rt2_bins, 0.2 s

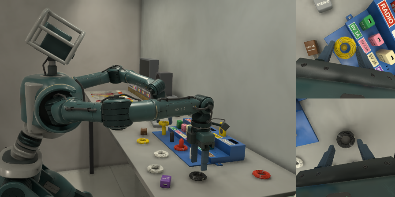R 497 -455 51, 1 0 -100, 0 -100 0, 60. L 551 9 73, 33 33 -88, 71 -71 0, 58. Base. Camera 16 -1301 463, 32 93 -19, 95 -32 2

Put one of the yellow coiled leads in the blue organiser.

0 128 128 128 128 128 128 115 128 128 123 128 128 128 128 128 128 128
